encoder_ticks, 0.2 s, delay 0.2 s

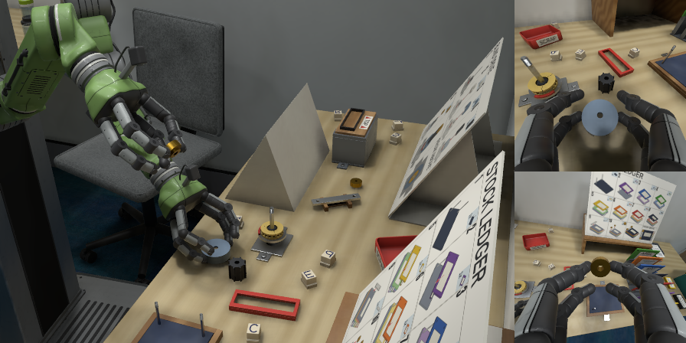R joints 23 -32 73 93 152 94 -139, 542 -391 310, 75 -31 -58, -18 -94 28, 22, tips 19 -18 147, 18 20 147, -18 15 146, -18 -16 145. L joints -50 15 8 69 139 48 -68, 553 -236 35, 73 -38 -57, -46 -89 0, 47, tips 18 31 146, 18 -31 146, -18 -33 146, -18 33 146. Torso joints 732. Base. Camera 900 -1093 741, -25 82 -51, 96 28 -3
2305,1682,2878,3104,3774,3119,472,22,19,-18,147,18,20,147,-18,15,146,-18,-16,145,1485,2213,2134,2829,3633,2592,1280,47,18,31,146,18,-31,146,-18,-33,146,-18,33,146,732,0,0,2048

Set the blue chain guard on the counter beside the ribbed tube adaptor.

2305,1682,2878,3105,3775,3119,472,7,19,-11,145,17,9,144,-18,10,144,-18,-10,144,1485,2216,2126,2819,3632,2575,1294,47,18,31,146,18,-32,147,-18,-25,145,-18,25,145,732,0,0,2048
